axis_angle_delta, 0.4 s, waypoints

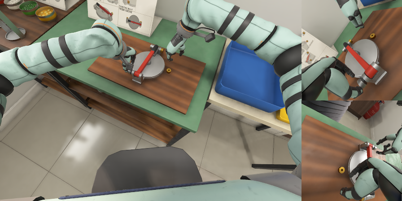R 550 -154 91, 25 -30 -92, -26 90 -36, 18, tips 13 18 105, 13 60 105, 5 37 62. L 515 47 84, -4 13 -99, -84 53 11, 17, tips 13 -19 104, 13 -59 105, 5 -37 57. Base. Head -5 54. Camera 154 -6 503, 43 -5 -90, -8 -100 1

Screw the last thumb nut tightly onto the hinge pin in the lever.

right position: 0.1 -1.9 -1.7; rotation: -0.43 -0.32 0.84 27.7; thumb: 0.0 0.0 0.0; index: 0.0 0.0 0.0; middle: 0.0 0.0 0.0
left position: 1.5 0.6 0.3; rotation: -0.28 0.94 0.21 26.9; gripper: 1.7; thumb: 0.0 0.0 0.0; index: 0.0 0.0 0.0; middle: 0.0 0.0 0.5
base: 0.0 0.0 0.0
head: 0.0 -0.1
